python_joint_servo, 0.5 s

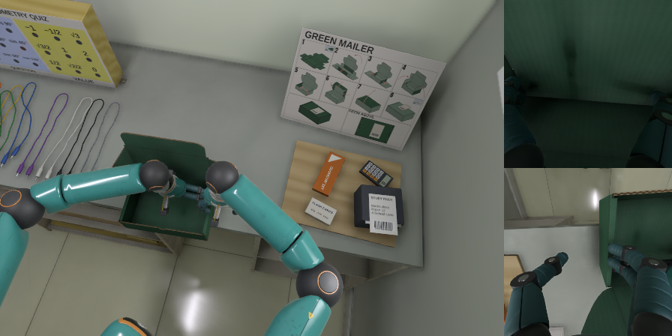R joints 85 45 -58 91 83 -95 -32, 509 -103 928, 1 6 -100, -6 100 6, 59, tips 0 -39 145, 12 37 146, -12 37 146. L joints 85 35 -68 83 69 -81 -21, 549 44 848, 18 -5 -98, -6 100 -6, 126, tips 0 95 131, 12 -95 133, -12 -95 133. Torso joints 459. Base. Camera 229 -231 1855, 41 7 -91, 23 -97 3
right.servo_j([1.487, 0.786, -1.010, 1.587, 1.447, -1.656, -0.559])
right.gripper.move(0.059)
right.move_thumb(0.000, -0.039, 0.145)
right.move_index(0.012, 0.037, 0.146)
right.move_middle(-0.012, 0.037, 0.146)
left.servo_j([1.481, 0.611, -1.188, 1.449, 1.210, -1.413, -0.366])
left.gripper.move(0.126)
left.move_thumb(0.000, 0.095, 0.131)
left.move_index(0.012, -0.095, 0.133)
left.move_middle(-0.012, -0.095, 0.133)
torso.move(0.459)
base.move(0.000, 0.000, 0.000)

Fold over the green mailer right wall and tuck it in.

right.servo_j([1.489, 0.768, -1.041, 1.574, 1.418, -1.664, -0.547])
right.gripper.move(0.063)
right.move_thumb(0.000, -0.038, 0.145)
right.move_index(0.012, 0.040, 0.149)
right.move_middle(-0.012, 0.041, 0.149)
left.servo_j([1.470, 0.626, -1.177, 1.462, 1.219, -1.391, -0.375])
left.move_thumb(0.000, 0.093, 0.133)
left.move_index(0.012, -0.103, 0.127)
left.move_middle(-0.012, -0.103, 0.126)
torso.move(0.458)
